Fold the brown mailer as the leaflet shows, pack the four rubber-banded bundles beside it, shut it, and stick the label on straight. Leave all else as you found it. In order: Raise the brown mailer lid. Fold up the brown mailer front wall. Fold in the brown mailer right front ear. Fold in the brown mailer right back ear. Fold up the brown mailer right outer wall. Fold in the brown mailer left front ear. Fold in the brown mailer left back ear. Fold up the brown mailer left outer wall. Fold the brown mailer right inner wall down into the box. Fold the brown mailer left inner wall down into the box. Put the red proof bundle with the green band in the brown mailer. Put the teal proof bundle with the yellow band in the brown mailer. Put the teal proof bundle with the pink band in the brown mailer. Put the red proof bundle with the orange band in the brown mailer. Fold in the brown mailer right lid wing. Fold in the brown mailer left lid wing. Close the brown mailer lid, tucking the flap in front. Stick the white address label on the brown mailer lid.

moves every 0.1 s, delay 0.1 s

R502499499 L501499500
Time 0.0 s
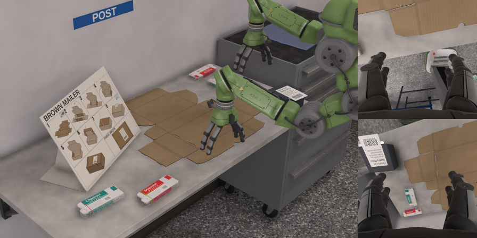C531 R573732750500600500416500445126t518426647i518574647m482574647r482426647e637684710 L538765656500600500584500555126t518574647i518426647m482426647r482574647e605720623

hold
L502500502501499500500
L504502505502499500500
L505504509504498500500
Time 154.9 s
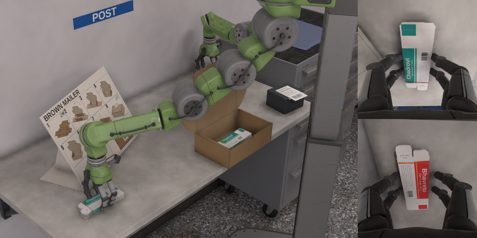C531 R534784842500600500575500434071t519455647i518542647m482540646r482460646e570708775 L435784602500600500568500427053t519534646i518465646m482466646r482534646e508702619

Rt500505500i500495500m500495500r500505500
Rt500505500i500495500m500495500r500505500
Rt500505500i500495500m500495500r500501500
Rt500505500i500495500m500501500r500499500
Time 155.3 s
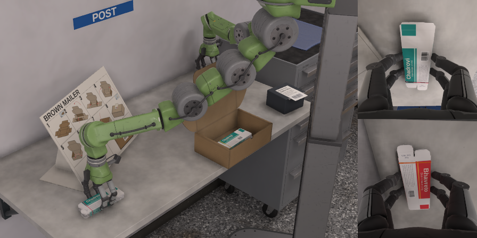C531 R534784842500600500575500434060t519461647i518537647m482536647r482464646e570708775 L435784602500600500568500427053t519534646i518465646m482466646r482534646e508702619

Rt500505500i500495500m500501500
Rt500499500i500495500
Rt500505499i500493499m500491499r500508499
Rt500511498i500485496m500483497r500516497
Rt500517497i500479494m500478495r500522495
hold
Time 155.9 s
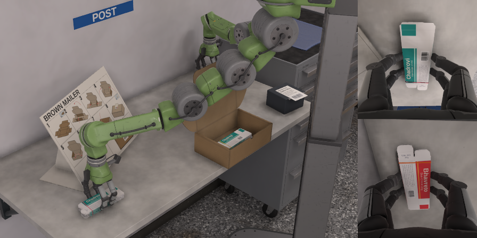C531 R534784842500600500575500434053t519463647i518532646m482534646r482465646e570708775 L435784602500600500568500427053t519534646i518465646m482466646r482534646e508702619

Rt500515497
Rr500520496
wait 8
L501496500
L501490500
L502480500
L502468499
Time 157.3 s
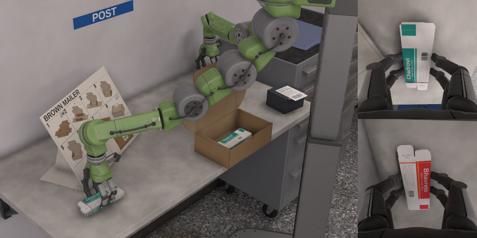C531 R534784842500600500575500434052t519464647i518532646m482534646r482465646e570708775 L435782602500600500568500427053t519534646i518465646m482466646r482534646e508702619

L502459499
L501454499
L501463500
L501481500
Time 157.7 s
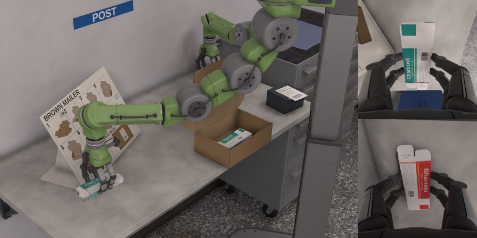C531 R534784842500600500575500434052t519464647i518532646m482534646r482465646e570708775 L435766602499600500568501427053t519534646i518465646m482466646r482534646e511703620

hold
hold
R501496499
R501490499
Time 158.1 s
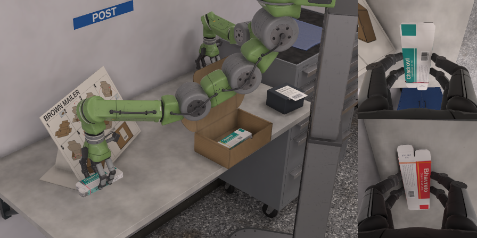C531 R534784842500600500575500434052t519464647i518532646m482534646r482465646e570708775 L435763602500600500568500427053t519534646i518465646m482466646r482534646e510702620

R501477499
R501463499
R500454496
R498453490 L501499499
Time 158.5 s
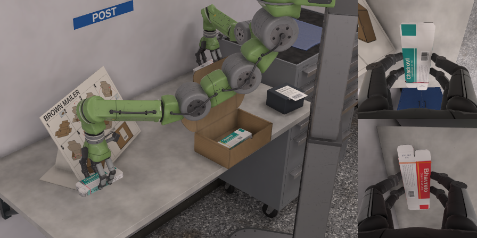C531 R534773842499600501575501434052t519464647i518532646m482534646r482465646e571707774 L435763602500600500568500427053t519534646i518465646m482466646r482534646e510702620

R495457482
R492462474
R489465467
R488467464
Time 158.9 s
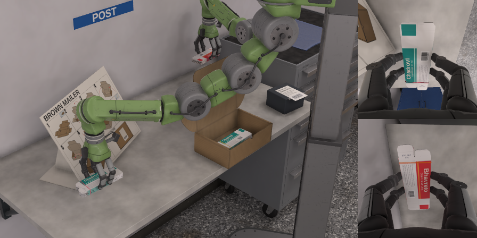C531 R531757834499600501575501434052t519464647i518532646m482534646r482465646e572704769 L435763602500600500568500427053t519534646i518465646m482466646r482534646e510702620

R488468462
R488468461
R491475470
R496487485
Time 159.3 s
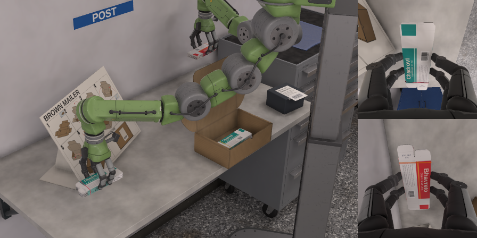C531 R526743819499600501575501434052t519464647i518532646m482534646r482465646e572701760 L435763602500600500568500427053t519534646i518465646m482466646r482534646e510702620

hold
R501500500
hold
hold
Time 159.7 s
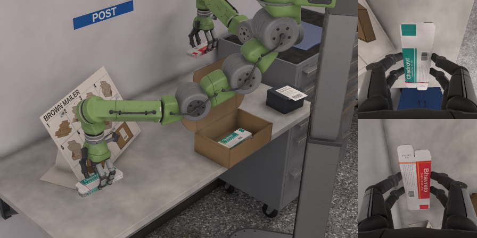C531 R525742817500600500575500434052t519464647i518532646m482534646r482465646e572699759 L435763602500600500568500427053t519534646i518465646m482466646r482534646e510702620

R501499499
R502499499
hold
hold
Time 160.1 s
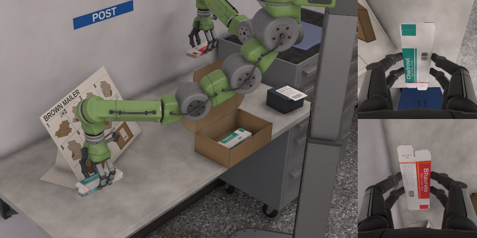C531 R525742817500600500575500434052t519464647i518532646m482534646r482465646e572699759 L435763602500600500568500427053t519534646i518465646m482466646r482534646e510702620

hold
B498501498
B492505492
B483512483
B474519474
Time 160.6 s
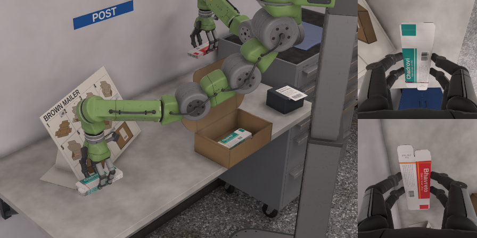C531 R528743817500600500574500433052t519464647i518532646m482534646r482465646e574699758 L435764603500600500567500426053t519534646i518465646m482466646r482534646e511702620

B466525466
B459530459
B453534452
B449538448
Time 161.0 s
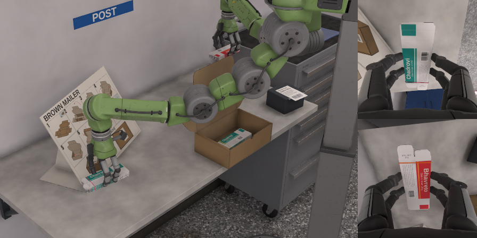C531 R556742809500600500567500425052t519464647i518532646m482534646r482465646e592699747 L440763606500600500559500419053t519534646i518465646m482466646r482534646e517703616

B446541444
B445542442
B444542442
B445541443
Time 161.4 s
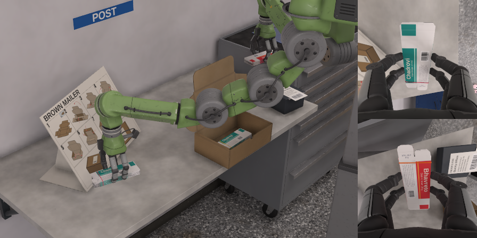C531 R595742793500600500554500416052t519464647i518532646m482534646r482465646e620699727 L448763612500600500545500411053t519534646i518465646m482466646r482534646e524702609

B447540446
B452536450
B456532455
B463527462
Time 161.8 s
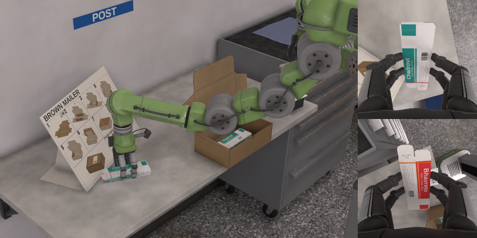C531 R629742771500600501540501408052t519464647i518532646m482534646r482465646e644699702 L456763614500600500531500405053t519534646i518465646m482466646r482534646e531702600

B470522469
B479515478
B488508487
hold
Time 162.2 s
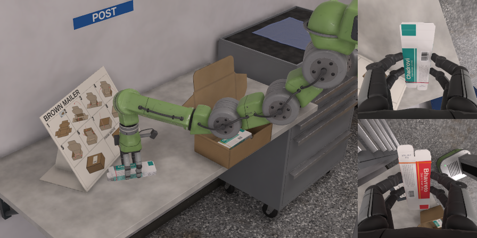C531 R645741757500600501533501405052t519464647i518532646m482534646r482465646e656699685 L460763615500600501523501403053t519534646i518465646m482466646r482534646e534702595

hold
hold
hold
R502498497500500500500
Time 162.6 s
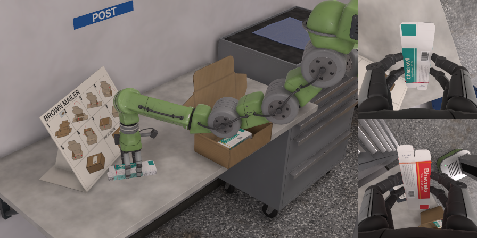C531 R645742759500600500532500405052t519464647i518532646m482534646r482465646e657699684 L460764617500600500523500403053t519534646i518465646m482466646r482534646e534702594

hold
hold
hold
hold
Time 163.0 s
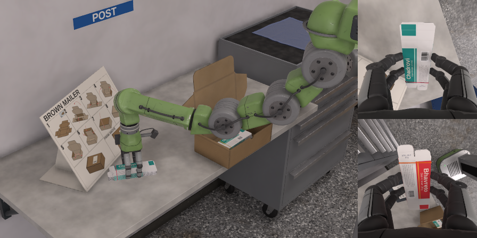C531 R646742758500600500532500405052t519464647i518532646m482534646r482465646e657699684 L460763616500600500523500403053t519534646i518465646m482466646r482534646e535702594

hold
R483505487500496500500 L523497508500514500500
R465509474500491500500 L545494515500528500500
R457512467500489500500 L557494517500535500500
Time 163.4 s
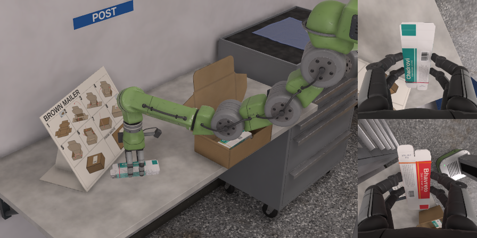C531 R641744755500600500536500407052t519464647i518532646m482534646r482465646e657700683 L466763619500600500510500401053t519534646i518465646m482466646r482534646e537704594

R456511467500489501500 L556493518500536500500
R456513467500489501500 L556494519500536499500
R455513468500488500500 L555494520500536499500
R455513469499488500500 L555495521499536499500
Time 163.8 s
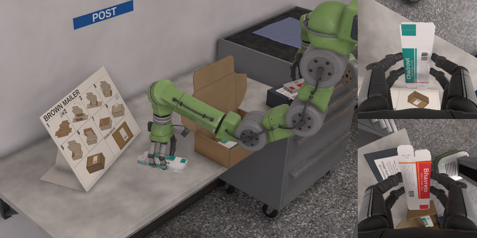C531 R622749741500600501550500414052t519464647i518532646m482534646r482465646e653704673 L488760626499600501461500408053t519534646i518465646m482466646r482534646e555713594

R455512469499489501500 L555495522499536499500
R456512469499489501500 L552495525500536499500
R456512468500489501500 L548496529500536499500
R455512468500489501500 L544498536500536499500
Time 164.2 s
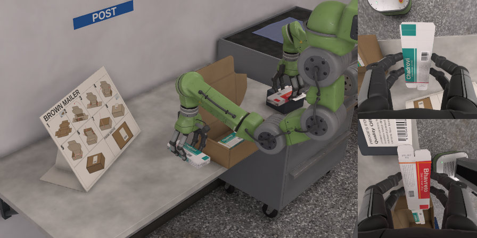C531 R603754729501600500564499423052t519464647i518532646m482534646r482465646e649708669 L509758636499600500421499439053t519534646i518465646m482466646r482534646e570715593

R458511470500490501500 L540499541500536499500
R473507481500493501500 L537499544500536499500
R490502493 L536499544500536499500
L537498545501536500500
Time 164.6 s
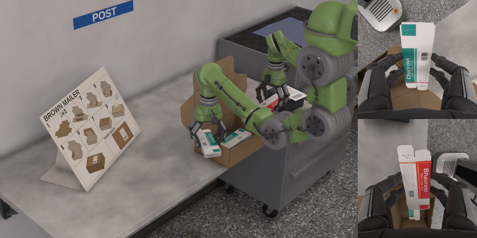C531 R589758719501600501573500431052t519464647i518532646m482534646r482465646e644710666 L525758653500600499401500486053t519534646i518465646m482466646r482534646e576714597

L538498545501536500500
L538499544501535499500
L536498544501535499500
L535498545501535500500
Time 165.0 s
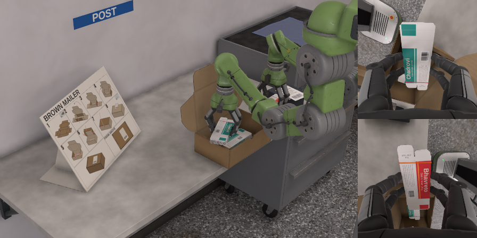C531 R590758719500600500573500431052t519464647i518532646m482534646r482465646e644710666 L541758672500600499407500537053t519534646i518465646m482466646r482534646e578712606

L533499542501533500500
L522499526501521500500
L509499509501508500500
hold
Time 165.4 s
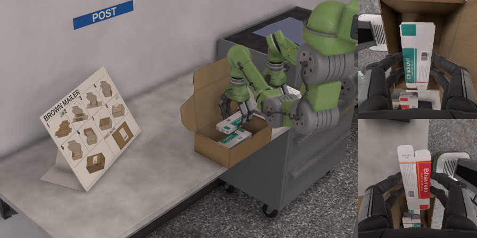C531 R589758719500600500573500431052t519464647i518532646m482534646r482465646e644710666 L551758687499600499427500569053t519534646i518465646m482466646r482534646e580709616

L500498497501500499500
hold
L499499499
hold
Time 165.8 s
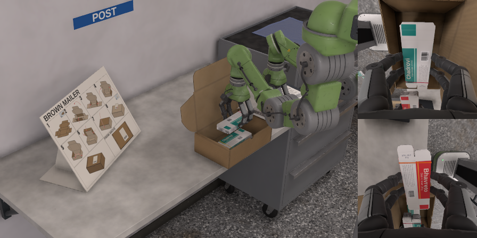C531 R589758719500600500573500431052t519464647i518532646m482534646r482465646e644710666 L552758686500600500428500569053t519534646i518465646m482466646r482534646e580709615

hold
hold
L500500498
hold
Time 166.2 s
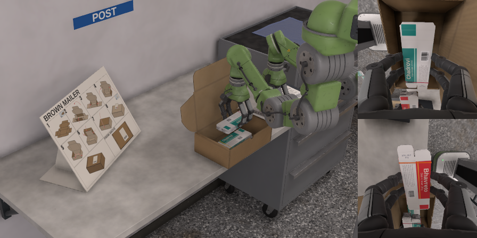C531 R589758719500600500573500431052t519464647i518532646m482534646r482465646e644710666 L551758687500600500427500569053t519534646i518465646m482466646r482534646e579709616

hold
hold
L500514500
L500529500
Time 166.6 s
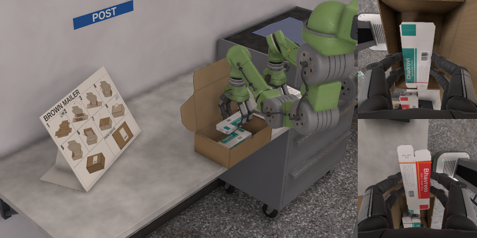C531 R589758719500600500573500431052t519464647i518532646m482534646r482465646e644710666 L551758686500600500427500569053t519534646i518465646m482466646r482534646e579709615

L501535499
L500530500500500501500
L500522499
L501513499
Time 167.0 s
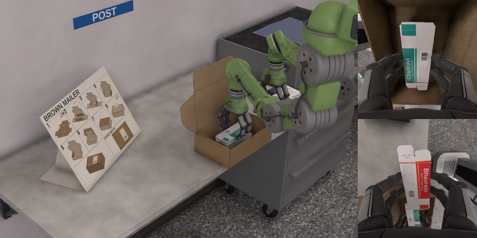C531 R589758719500600500573500431052t519464647i518532646m482534646r482465646e644710666 L551772687500600499428501569053t519534646i518465646m482466646r482534646e580713615

L501505499
hold
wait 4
L501499498
hold
